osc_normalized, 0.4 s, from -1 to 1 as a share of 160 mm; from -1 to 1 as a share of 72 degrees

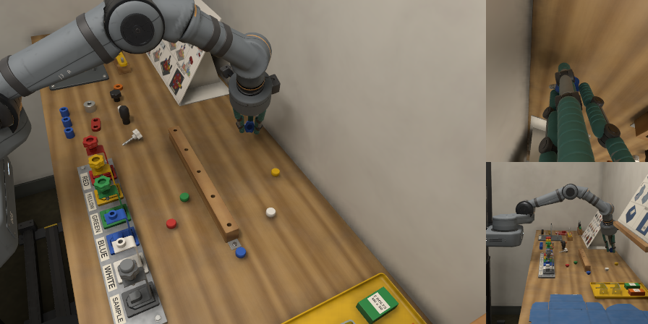R 720 151 65, 23 34 -91, -50 -76 -41, 31. Base. Camera 318 -529 672, 36 63 -69, 89 -46 4

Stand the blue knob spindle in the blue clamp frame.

[-0.465, -0.212, 0.325, -0.222, 0.142, -0.001, 1.00, 0.000, 0.000, 0.000]
